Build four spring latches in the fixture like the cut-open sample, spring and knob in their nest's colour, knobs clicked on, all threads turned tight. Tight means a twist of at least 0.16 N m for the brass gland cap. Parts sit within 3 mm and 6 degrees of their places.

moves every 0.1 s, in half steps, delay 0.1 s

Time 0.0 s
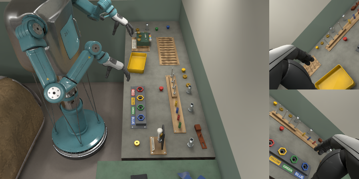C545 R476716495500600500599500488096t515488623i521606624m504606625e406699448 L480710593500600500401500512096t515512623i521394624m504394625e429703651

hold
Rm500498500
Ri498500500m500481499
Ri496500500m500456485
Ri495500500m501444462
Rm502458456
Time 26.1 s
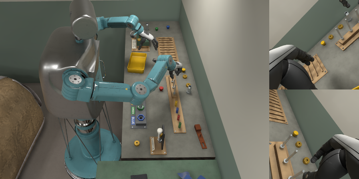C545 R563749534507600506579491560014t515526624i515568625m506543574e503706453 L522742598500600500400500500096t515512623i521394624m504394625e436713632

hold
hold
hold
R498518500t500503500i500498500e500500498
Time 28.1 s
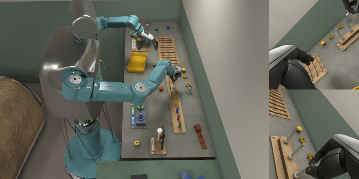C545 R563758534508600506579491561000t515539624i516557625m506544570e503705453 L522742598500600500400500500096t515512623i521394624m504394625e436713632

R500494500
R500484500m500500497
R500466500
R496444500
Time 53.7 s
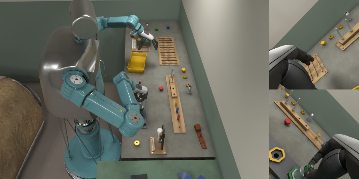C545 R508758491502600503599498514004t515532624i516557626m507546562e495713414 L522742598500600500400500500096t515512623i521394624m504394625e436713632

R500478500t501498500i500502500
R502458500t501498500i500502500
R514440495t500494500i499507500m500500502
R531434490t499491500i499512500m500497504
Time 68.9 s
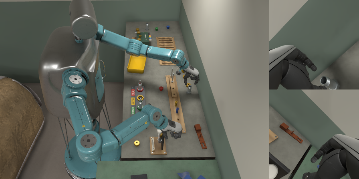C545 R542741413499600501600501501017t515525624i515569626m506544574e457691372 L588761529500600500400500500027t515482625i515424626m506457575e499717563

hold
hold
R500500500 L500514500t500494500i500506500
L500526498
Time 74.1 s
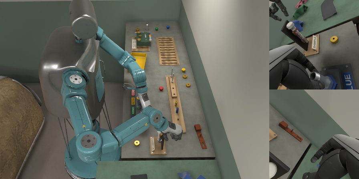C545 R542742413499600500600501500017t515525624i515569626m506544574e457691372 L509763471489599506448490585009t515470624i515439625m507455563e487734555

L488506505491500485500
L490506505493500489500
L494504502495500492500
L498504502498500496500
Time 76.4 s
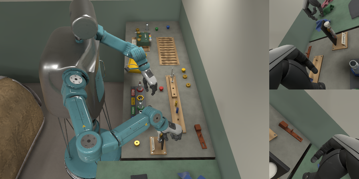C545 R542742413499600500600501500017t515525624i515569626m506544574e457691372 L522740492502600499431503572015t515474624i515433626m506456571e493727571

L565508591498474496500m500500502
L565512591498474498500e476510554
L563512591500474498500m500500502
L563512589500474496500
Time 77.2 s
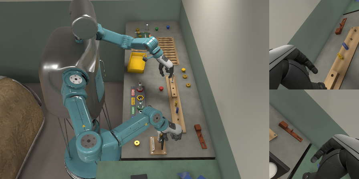C545 R542742413500600500600500500017t515525624i515569626m506544574e457691372 L549744530507600497410507543014t515474624i515433626m506457574e485727594

L559518584498476498500
L550520570498480498500
L534524551500486498500
L520520528500492498500
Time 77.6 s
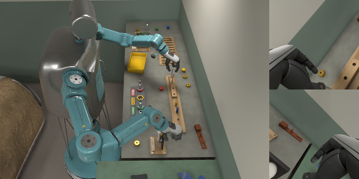C545 R542742413500600500600500500017t515525624i515569626m506544574e457691372 L561748546509600497405509528014t515474624i515433626m506457574e482726599

L509510511500496498500
hold
hold
hold
L498516498t501497500i500503500
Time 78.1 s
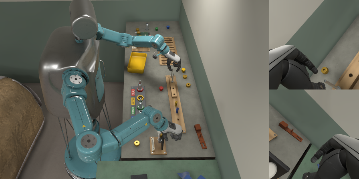C545 R542742413499600500600501500017t515525624i515569626m506544574e457691372 L562750548510599497404510526014t515474624i515433626m506457574e481727600

L500534496t500495500i500505500
L500542496i500506500
L500536498t500496500i500506500
L500524500t500496500i500506500
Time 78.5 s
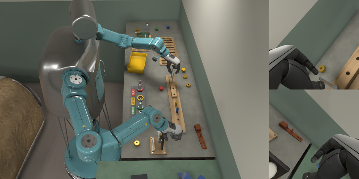C545 R542742413499600500600501500017t515525624i515569626m506544574e457691372 L562755548510600497404510526008t515470624i515437626m506457574e480729599

Lt500496500i501506500
L500500500t500496500i501506500
Lt500496500i501506500
Lt500496500i501506499
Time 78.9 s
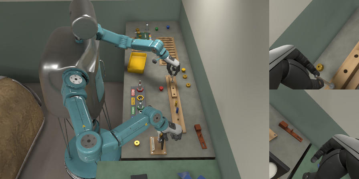C545 R542742413499600500600501500017t515525624i515569626m506544574e457691372 L562758548510600497404510526000t515466624i516444626m506457574e479730599

Lt500499500i500503499
Lt501495498i501506497m500500499
Lt501492497i501508497m500500497
hold
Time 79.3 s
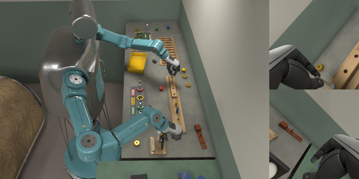C545 R542742413499600500600501500017t515525624i515569626m506544574e457691372 L562758548510600497404510526000t515465624i516447625m506457574e479730599

Lm500500497
Lm500500497
Lm500500497
Lm500500497
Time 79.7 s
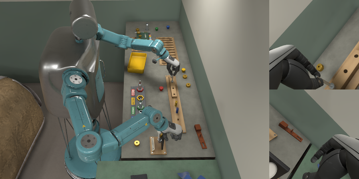C545 R542742413499600500600501500017t515525624i515569626m506544574e457691372 L562758548510600497404510526000t515464624i516447626m506456569e479730599

L500494500
L500484500m500500497
L500464498
L498442496
L489424487500502502500m500499498
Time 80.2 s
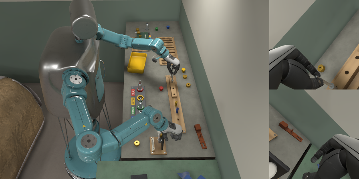C545 R542742413499600500600501500017t515525624i515569626m506544574e457691372 L562754548510599497404510526000t515464624i516447626m506456566e480729599

L480414473500504502500
L468420456500506500500
L457432439500510500500
L448450426500512502500
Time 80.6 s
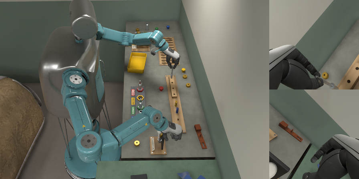C545 R542742413499600500600501500017t515525624i515569626m506544574e457691372 L558738542509600497405510528000t515464624i516447626m506455564e485724598

L441468416500512502500
L439484411500512502500e521500460
L437492409500514502500
L435496409500514500500
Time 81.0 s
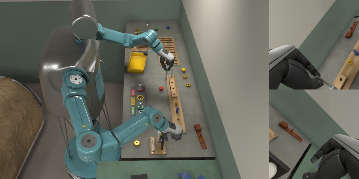C545 R542742413499600500600501500017t515525624i515569626m506544574e457691372 L547731526509600497407509536000t515464624i516447626m506455564e490723591

L435500411500514500500
L437502409500514502500
L437500409500514502500
L435500409500514502500e522482448
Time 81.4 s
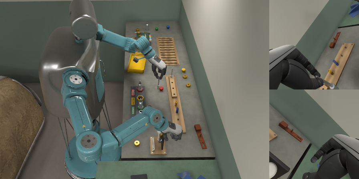C545 R542742413499600500600501500017t515525624i515569626m506544574e457691372 L533730507508600496411509545000t515464624i516447626m506455564e493725579

L435502409498514500500e531458459
L437504411498514500500e535446461
L439506413500514502500e532446453
L444510422500512502500e520466446
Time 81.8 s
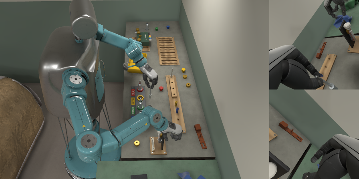C545 R542742413499600500600501500017t515525624i515569626m506544574e457691372 L519731488507600495416509554000t515464624i516447626m506455564e498718569

L451514434498510502500
L464514451498508500500
L480512470
L491508485500502500500
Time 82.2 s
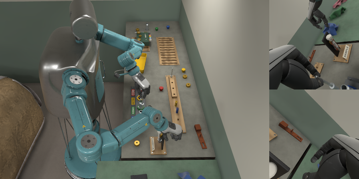C545 R542742413499600500600501500017t515525624i515569626m506544574e457692372 L509733474506600495420508560000t515464624i516447626m506455564e500714558

L496504494
hold
hold
hold
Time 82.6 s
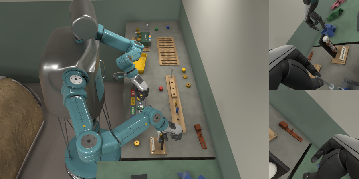C545 R542742413499600500600501500017t515525624i515569626m506544574e457692372 L508735472506600495421508561000t515464624i516447626m506455564e500715556

L500506502
L500512502
L500520500
L500526500
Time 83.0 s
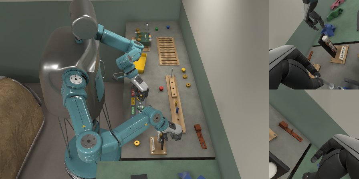C545 R542742413499600500600501500017t515525624i515569626m506544574e457692372 L508736472506600495421508561000t515464624i516447626m506455564e500716557

L502530500
L500530500
L500524500
L500516500
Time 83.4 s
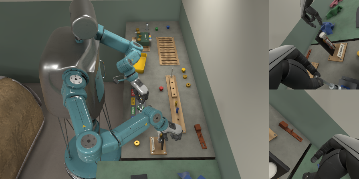C545 R542742413499600500600501500017t515525624i515569626m506544574e457692372 L508742472506600495421508561000t515464624i516447626m506455564e498719558

L500508500
hold
hold
hold
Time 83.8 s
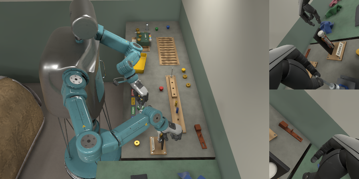C545 R542742413499600500600501500017t515525624i515569626m506544574e457692372 L508744472506600495421508561000t515464624i516447626m506455564e498720559

L500500500
L500502500
L500506500
L500508500
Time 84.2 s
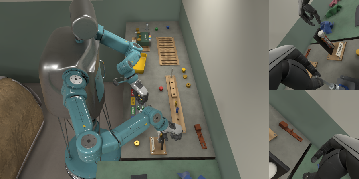C545 R542742413499600500600501500017t515525624i515569626m506544574e457692372 L508744472506600495421508561000t515464624i516447626m506455564e498720559

hold
hold
hold
L500494500
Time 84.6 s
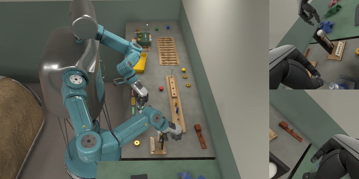C545 R542742413499600500600501500017t515525624i515569626m506544574e457692372 L508745472506600495421508561000t515464624i516447626m506455564e497721559

L500490500
L500492500
hold
hold
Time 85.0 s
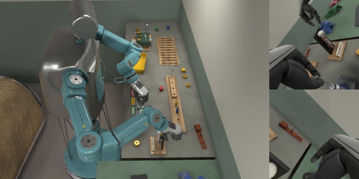C545 R542742413499600500600501500017t515525624i515569626m506544574e457692372 L508744472506600495421508561000t515464624i516447626m506455564e498720559

hold
hold
hold
hold
hold
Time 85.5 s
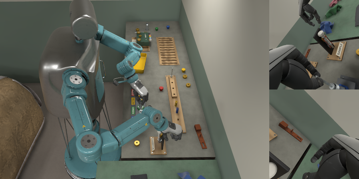C545 R542742413499600500600501500017t515525624i515569626m506544574e457692372 L508744472506600495421508561000t515464624i516447626m506455564e498720559

L500502500
L500506500
L500508500
L500506500
hold
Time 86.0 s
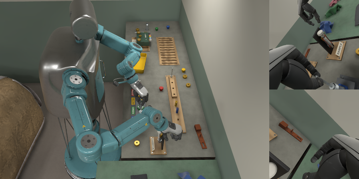C545 R542742413499600500600501500017t515525624i515569626m506544574e457692372 L508745472506600495421508561000t515464624i516447626m506455564e497720559

hold
hold
L502514500
L504528500
L502540500e493512511
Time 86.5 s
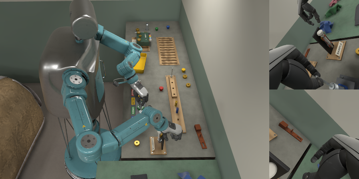C545 R542742413499600500600501500017t515525624i515569626m506544574e457692372 L508746472506600495421508561000t515464624i516447626m506455564e497721559

L502544500
L500546500
L500540500
L500524500
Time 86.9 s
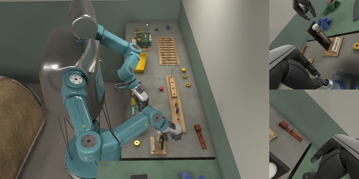C545 R542742413500600500600500500017t515525624i515569626m506544574e457691372 L508755472506600495421508561000t515464624i516447626m506455564e495724561

hold
hold
L500500502500498502500t500495498i501505498
L500500500500496502500t500498500i500502500
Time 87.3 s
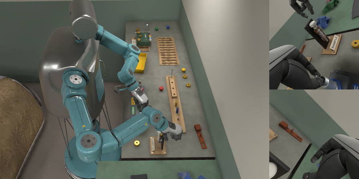C545 R542742413499600500600501500017t515525624i515569626m506544574e457691372 L508758472506600495421508561000t515464624i516447626m506455564e494726561

L500502500t500501500i500499500
L500498500t500501500i500499500
L500480500t500502500i500499499
L506460502t500502500i499495500
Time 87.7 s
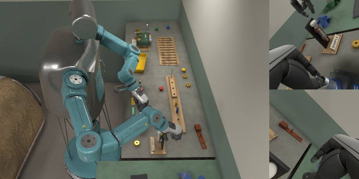C545 R542742413499600500600501500017t515525624i515569626m506544574e457691372 L508758472505600495420507559000t515466624i516447626m506455564e494726561

L527454506500498500500t501505499i499489499m500500502
L553464512500496500500t501511500i499480498m500501505
L584484519500494500500t500511500i499483498m500501507e516472521
L602504526500494500500t499506501i499490500
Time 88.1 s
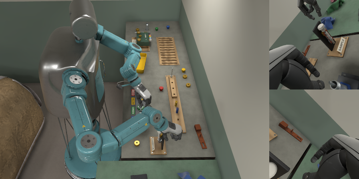C545 R542742413500600500600500500017t515525624i515569626m506544574e457691372 L514750473505600495419507558009t515472624i516440625m506456566e497722561

L611518529502494500500t500501500m500500505
L608524528502494502500t500499500m500500502
L608528526500494500500m500500502
L606530526500494500500m500500502
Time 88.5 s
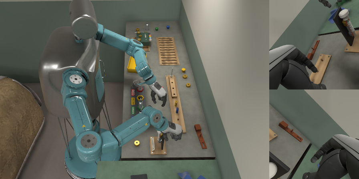C545 R542742413500600500600500500017t515525624i515569626m506544574e457691372 L535752479505600497417506555020t515477624i515429625m506457573e499718565

L602534526500494500500e507486489
L594536523500494500500e509486481
L572536516502496498500
L545532511502496498500
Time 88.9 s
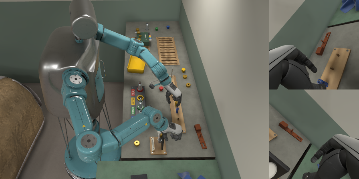C545 R542742413499600500600501500017t515525624i515569626m506544574e457691372 L557759484504600497414505551019t515477624i515429625m506457574e500715563

L520518504500498498500
hold
hold
hold
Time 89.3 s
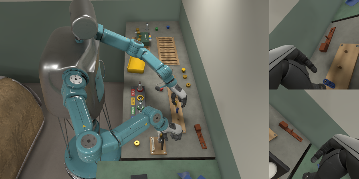C545 R542742413500600500600500500017t515525624i515569626m506544574e457692372 L563763485505600498414505550019t515477624i515429625m506457574e500716560

L500518500t500495500i500505500
L500534498
L498540498t500495500i500506500
L498536498t500496500i500506500
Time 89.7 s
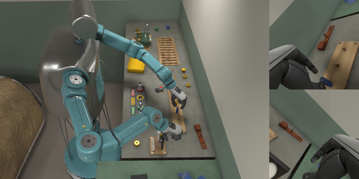C545 R542742413499600500600501500017t515525624i515569626m506544574e457692372 L563768485505600498414505550013t515473624i515433626m506457574e499717559

L500524500t500496500i501506500
Lt500496500i501506500
L500500500t500496500i501506500
Lt499496500i500506500
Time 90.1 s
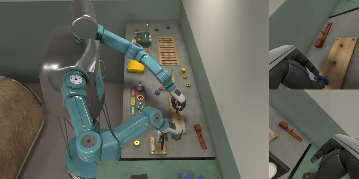C545 R542742413499600500600501500017t515525624i515569626m506544574e457692372 L563772485505600498414505550005t515469624i516440626m506457574e498719558

Lt499495500i500506500
Lt500497499i500504499m500500499
Lt501493498i501507497m500500497
Lt502489496i502510495
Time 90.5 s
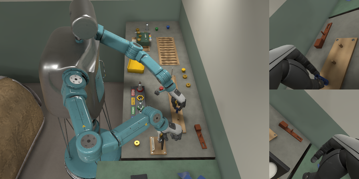C545 R542742413499600500600501500017t515525624i515569626m506544574e457692372 L563772485505600498414505550003t515467625i516443626m506457574e498719559

Lm500500497
L500488500t501488496i502511496m500500497
L500466500m500500497
L484446495500504500500t501489497m500500497
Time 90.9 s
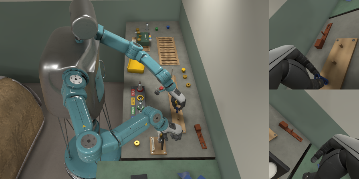C545 R542742413499600500600501500017t515525624i515569626m506544574e457692372 L563770485505600498414505550002t515466624i516443625m507456570e498719559

L455436487500510500500
L426438484500514500500m500500497e507488534
L408444479500518500500e505490532
L400454476500520502500
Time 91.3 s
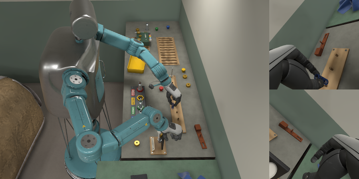C545 R542742413499600500600501500017t515525624i515569626m506544574e457692372 L550756482505600497418506558002t515466624i516443625m507456566e500716565

L396462474500522502500m500500497
L394466474500522502500
L392466476500522502500
L394466476500522500500m500499498
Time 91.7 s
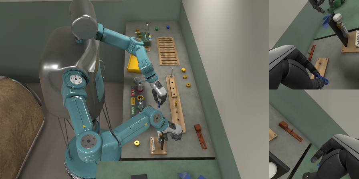C545 R542742413499600500600501500017t515525624i515569626m506544574e457692372 L531749478504600496427506568002t515466624i516443625m507456564e499716567

L398468476500522500500e503494488
L412474479500518502500e505490484
L434480483502514502500
L459488489
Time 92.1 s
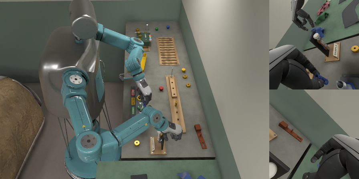C545 R542742413499600500600501500017t515525624i515569626m506544574e457691372 L511743473504600496437506577002t515466624i516443625m507455562e500716565

L484494495500504500500
hold
hold
hold
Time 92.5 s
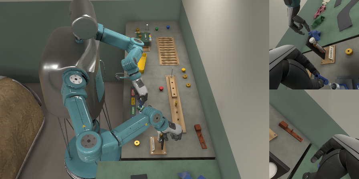C545 R542742413499600500600501500017t515525624i515569626m506544574e457691372 L507742472504600496439506579002t515466624i516443625m507455562e500715564

hold
L500512500502500502500
L502522500
L502528500
L500528500
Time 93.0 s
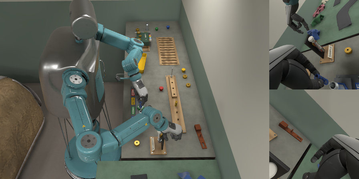C545 R542742413499600500600501500017t515525624i515569626m506544574e457691372 L508744472503600497439505579002t515466624i516443625m507455562e500716564

L500530500
L500528500
L500518500
L500506500
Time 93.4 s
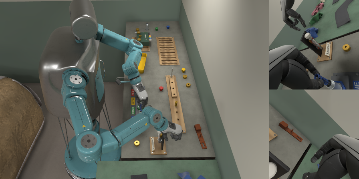C545 R542742413499600500600501500017t515525624i515569626m506544574e457691372 L508750472503600497439505579002t515466624i516443625m507455562e498719565

hold
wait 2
L502500500
L502504500
L500508500
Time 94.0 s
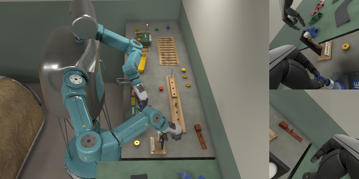C545 R542742413499600500600501500017t515525624i515569626m506544574e457691372 L508751472503600497439505579002t515466624i516443625m507455562e498720565

L500510500t502488497
L500510500
L500510500
L500510500
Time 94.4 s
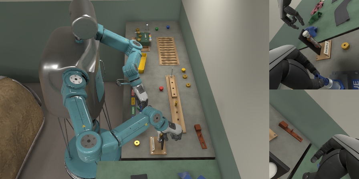C545 R542742413499600500600501500017t515525624i515569626m506544574e457691372 L508753472503600497439505579002t516466625i516443625m507455562e497721565

L500510500
L500510500
L500510500
L500510500
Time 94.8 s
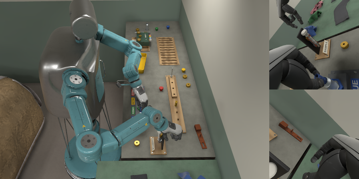C545 R542742413499600500600501500017t515525624i515569626m506544574e457691372 L508755472503600497439505579002t516466625i516443625m507455562e497722565

L500512500
L500512500
L500508500
hold
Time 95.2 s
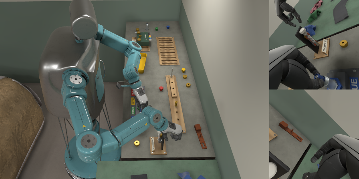C545 R542742413499600500600501500017t515525624i515569626m506544574e457691372 L508757472503600497439505579002t516466625i516443625m507455562e496723565

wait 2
Rt500499500i500501500m500500501
Rt500492502i501510502m499501512
Rt500478502i503523502m498513534
Rt500469499i506530499m498544547
